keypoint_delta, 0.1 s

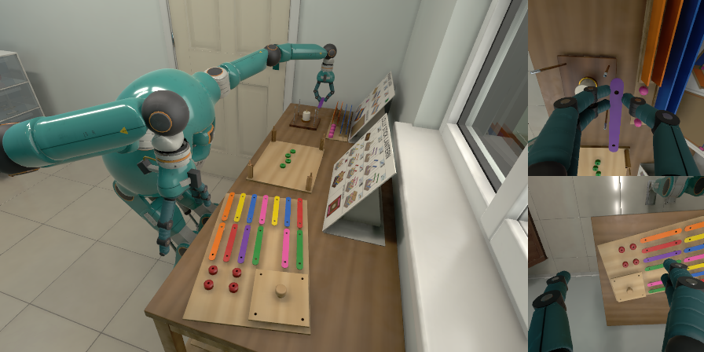R -151 415 429, 0 100 0, 31 0 95, 126, tips 0 -75 146, 12 74 147, -12 74 147. L 329 522 1491, 1 100 0, 95 -1 -32, 13, tips 0 16 146, 12 -15 147, -12 -15 147. Base. Camera 666, 2 57 82, 100 -3 0

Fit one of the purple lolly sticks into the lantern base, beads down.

R500500500 L497502504488500505513500497t500491497i500506498m500507498
